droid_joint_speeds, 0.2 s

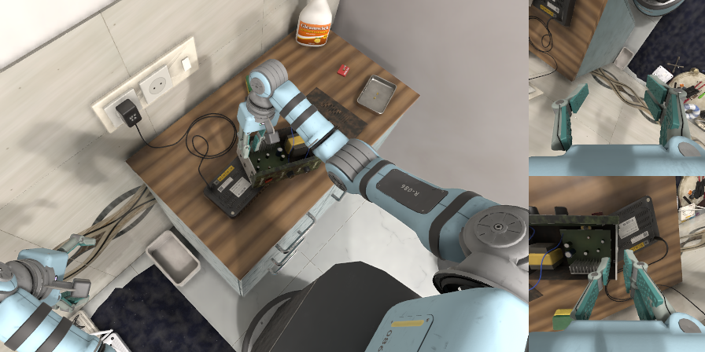R joints 45 17 59 24 -104 24, 502 -291 145, 4 20 -98, 49 85 19, 22. L joints 61 0 54 16 -110 32, 558 152 254, 9 -26 -96, -42 86 -27, 90. Torso joints 404. Camera 247 53 952, 20 -34 -92, -80 -59 4

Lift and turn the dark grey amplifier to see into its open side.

[-0.01, 0.00, -0.02, 0.00, 0.03, 0.01, 0.82, 0.00, 0.00, 0.00, 0.00, 0.00, 0.00, 0.25, 0.000]
